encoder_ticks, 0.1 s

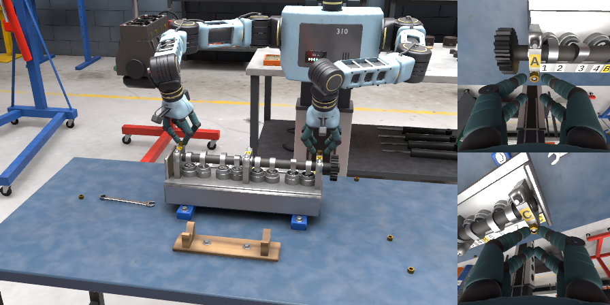R joints 96 55 -101 68 105 -100 126, 496 -386 989, -27 12 -96, -40 -92 0, 8, tips 18 -12 130, 19 12 130, -19 6 128, -19 -7 128. L joints 85 2 -82 55 -84 103 -35, 490 -8 986, -30 0 -95, 1 -100 0, 21, tips 19 19 131, 19 -18 131, -19 -18 131, -19 18 131. Torso joints 719. Base. Camera 1728 -16 1516, -89 -18 -41, -19 98 -1
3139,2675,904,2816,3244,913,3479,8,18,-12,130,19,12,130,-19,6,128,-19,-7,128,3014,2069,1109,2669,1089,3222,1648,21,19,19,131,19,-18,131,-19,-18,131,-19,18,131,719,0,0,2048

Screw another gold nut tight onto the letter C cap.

3127,2717,924,2841,3284,966,3751,0,18,-5,127,19,1,125,-19,3,126,-19,-3,126,3012,2068,1108,2667,1088,3220,1646,20,19,19,131,19,-18,131,-19,-18,131,-19,18,131,721,0,0,2048
